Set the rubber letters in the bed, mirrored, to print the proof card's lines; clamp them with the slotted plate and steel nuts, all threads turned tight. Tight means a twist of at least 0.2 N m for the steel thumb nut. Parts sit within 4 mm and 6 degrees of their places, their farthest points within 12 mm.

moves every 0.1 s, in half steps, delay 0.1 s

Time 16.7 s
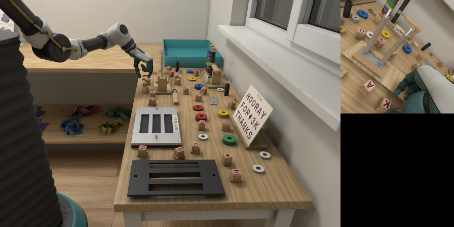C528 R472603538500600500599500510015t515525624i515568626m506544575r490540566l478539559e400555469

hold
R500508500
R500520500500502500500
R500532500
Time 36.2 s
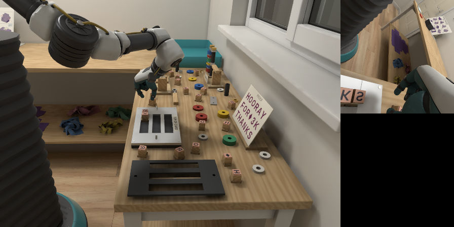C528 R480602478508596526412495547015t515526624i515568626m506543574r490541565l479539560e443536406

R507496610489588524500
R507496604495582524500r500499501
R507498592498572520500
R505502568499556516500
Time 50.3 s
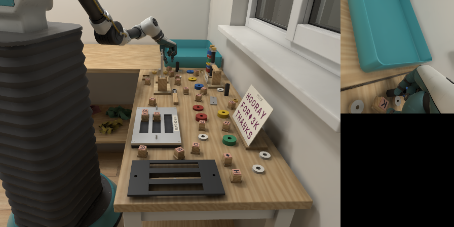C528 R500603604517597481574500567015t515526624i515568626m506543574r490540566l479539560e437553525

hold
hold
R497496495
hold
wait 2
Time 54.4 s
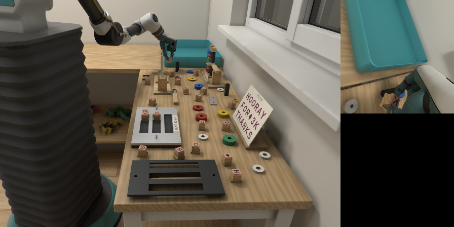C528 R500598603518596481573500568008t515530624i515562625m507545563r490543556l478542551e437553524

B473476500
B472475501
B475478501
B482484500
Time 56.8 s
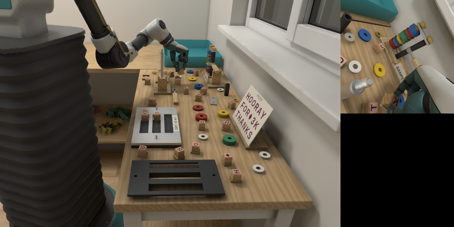C528 R515598551517597480587495548008t515530624i515562625m507545563r490543556l478542551e449565478

R480500369501522498500
R475500370501522498500
R471498373499520498500
R466498373499520496500
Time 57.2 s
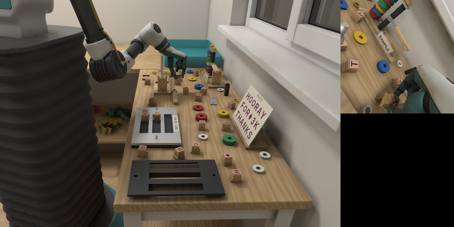C528 R511598524515597479594493534008t515530624i515562625m507545563r490543556l478542551e450566452

R462500374499520496500
R457500375499518498500
R455500376499518498500
R452500380501518498500
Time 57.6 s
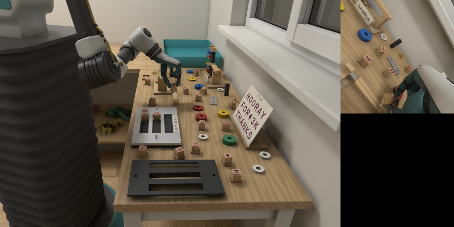C528 R504599498515596477597490521008t515530624i515562625m507545563r490543556l478542551e450559426

R451500382501518498500
R451500388499516498500
R453500397498514499500
R464504425498510499500
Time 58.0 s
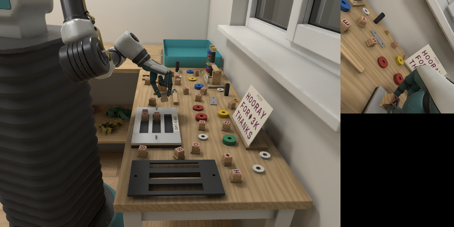C528 R495599473514596476599488509008t515530624i515562625m507545563r490543556l478542551e448545404

R477508458
R490508485498502499500
hold
hold
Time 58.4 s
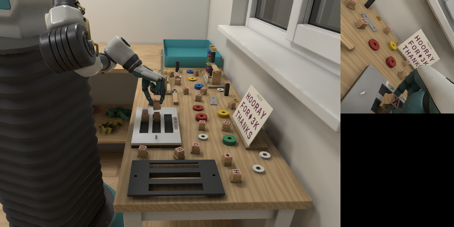C528 R490600461513596475599488505008t515530624i515562625m507545563r490543556l478542551e444537396

hold
hold
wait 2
R498498506
hold
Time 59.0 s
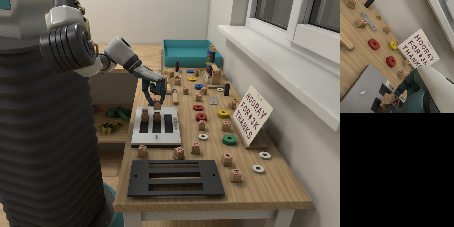C528 R490601461513596475599488505008t515530624i515562625m507545563r490543556l478542551e444537396

hold
hold
R498508501
R498520501
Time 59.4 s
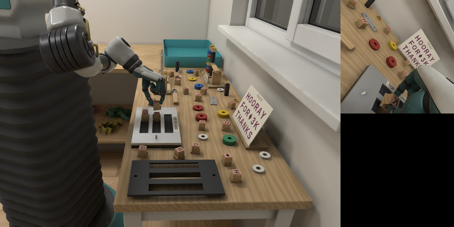C528 R490601462513596475599488505008t515530624i515562625m507545563r490543556l478542551e443538396

R498522499
R499518498
R499514498
R498512499
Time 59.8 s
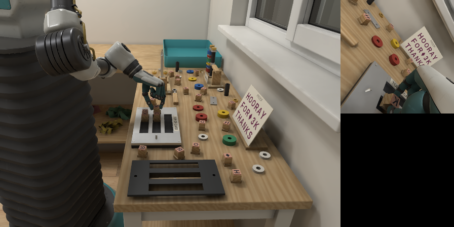C528 R490605461513596475599488505008t515530624i515562625m507545563r490543556l478542551e441540397

R497510503
R497506503
R495502503
R495500503
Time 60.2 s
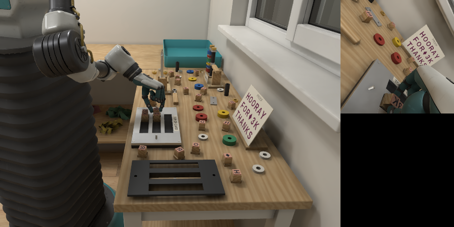C528 R490608461513596475599488505008t515530624i515562625m507545563r490543556l478542551e439541397

R499502504500500506500
R503506505500500515500
R507506504499500518500t500514496
R506504502497500516500
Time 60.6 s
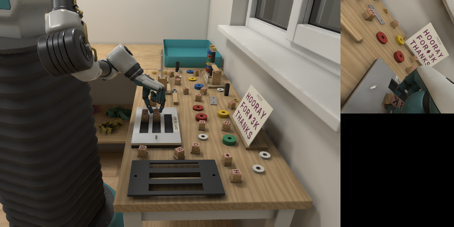C528 R490609461507597475600494505008t515531624i515562625m507545563r490543556l478542551e442540397

R503500503
R499500502499500504500
hold
hold
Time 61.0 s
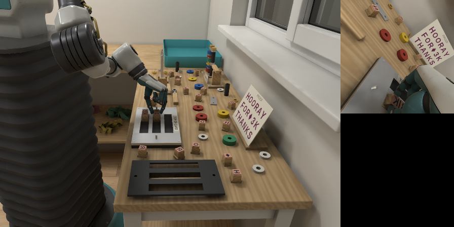C528 R490609461501597474600500505008t514531624i515562625m507545563r490543556l478542551e449538397

hold
Rt501507498i501493498
Rt501500500i500500501
Rt500498500i500502500
Rt500496500i500504500
Rt500496500i500504499
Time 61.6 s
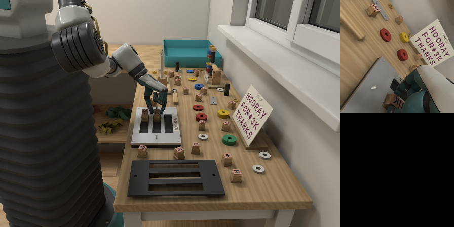C528 R490609461501597474600500505010t515529624i515564626m507545563r490543556l478542551e449537397

hold
Rm500499505r500498504l501498503
Rm500498507r500499503l501497504
R497486503m500499509r500498507l500499504
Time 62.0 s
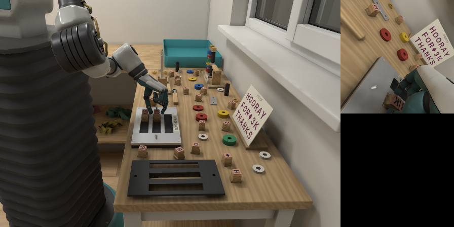C528 R490610461501597474600500505015t514526624i515568625m507544564r490543556l478541551e449537397

R499468504m500500502l500500503
R506450523m500500502r500499504l501500504
R519442556m500500502r500499503l501499503
R532446589r500500502l501499503
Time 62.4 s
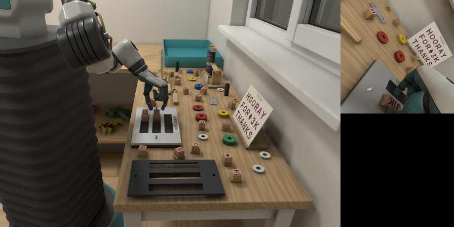C528 R491604462501597474600500505015t514525624i515568625m507543570r490541563l478540557e454534397

R539462609m500500502r500500502
R541476618500498500500m500501502
R541486624
R539492624501496498500
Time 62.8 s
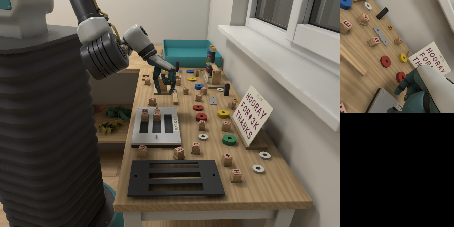C528 R498596482501597474600500505015t514525624i515568625m507543573r490540566l479539559e459548414

R536494625501496498500
R533496628501494498500
R529496629500494500500
R525498630500492500500
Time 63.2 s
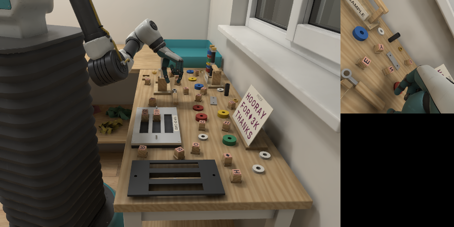C528 R506596508502597474600500508016t514525624i515568625m507544574r490540566l479539559e453564444

R523496630501490498500
R517496628502488499500
R511496628502486499500
R504498628502482499500
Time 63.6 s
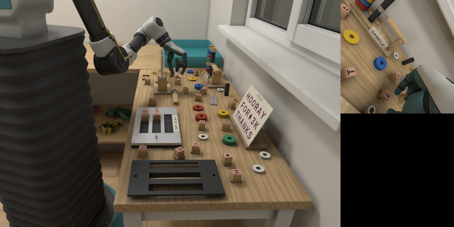C528 R511595534503596474599501515016t514525624i515568625m507544574r490540566l479539559e450566473

R498498629501480498500
R488498628502476499500
R480500625502472499500
R470508616502468499500
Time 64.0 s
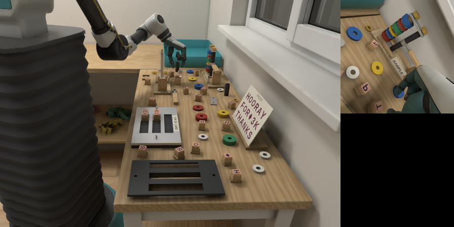C528 R511595561507596474596500528016t514525624i515568625m507544574r490540566l479539559e446559496

R465518604502464499500
R467530576502470501500
R480536540502482501500
R490532514502492499500
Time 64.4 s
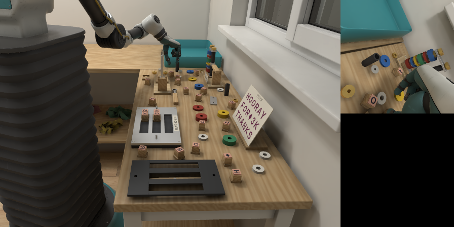C528 R505599582513596476587500549016t514525624i515568625m507544574r490540566l479539559e442552509

hold
hold
R499496498502500501500
hold
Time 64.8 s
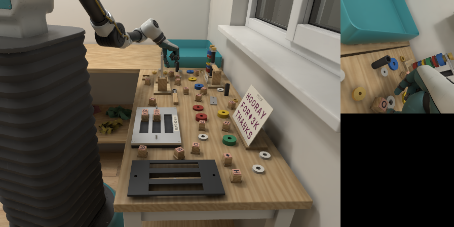C528 R504603584514596478585500552016t514525624i515568625m507544574r490540566l479539559e442551510

hold
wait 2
R499496496
R500496494
hold
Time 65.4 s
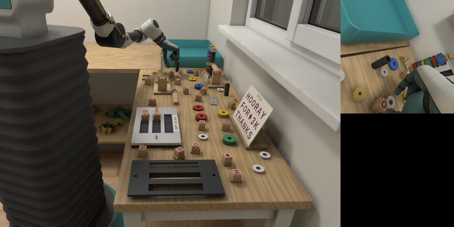C528 R504604584514597478585500552016t514525624i515568625m507544574r490540566l479539559e442551509

hold
hold
R494506498500502500500
R492518498
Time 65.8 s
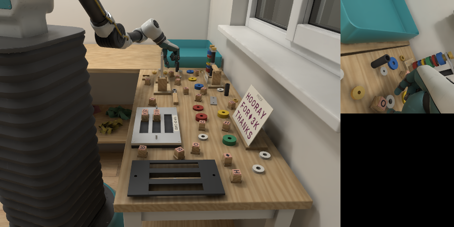C528 R504604584514597478585500552016t514525624i515568625m507544574r490540566l479539559e442552509

R494528498500502500500
R496532499
R498526499
R499518498
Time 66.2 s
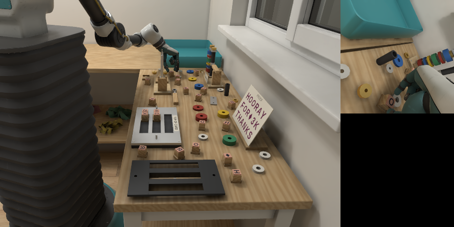C528 R503610584513597478586500551016t514525624i515568625m507544574r490540566l479539559e442551510

R499506498
hold
hold
Rt501505500i500495500
hold
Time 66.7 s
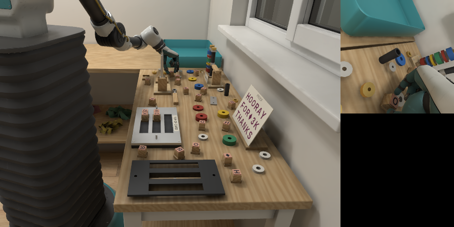C528 R503612583513597478586500551015t514526624i515568625m507544574r490540566l479539559e442551510

Rt500505500i500495500
Rt500504500i500495500
Rt500503499i500497499
Rt501508497i501492497m500500498r500500498l500501498
Rt501513496i502487496m500500497r500500497l501500497
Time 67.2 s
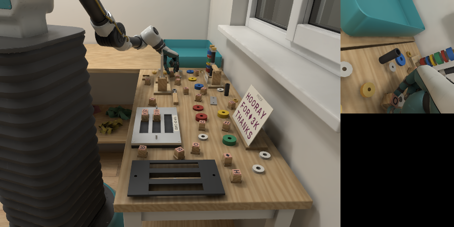C528 R503612583513597478586500551009t515530624i515564626m507544574r490540566l479539559e442551510

Rt501513496i502487496l501500497
Rt501513496i502487496m500500497r500500497l501501497
Rm500500497r500500497l501500497
R498492499m500500497l500500498
R498476499m500500497r500500497l500500498
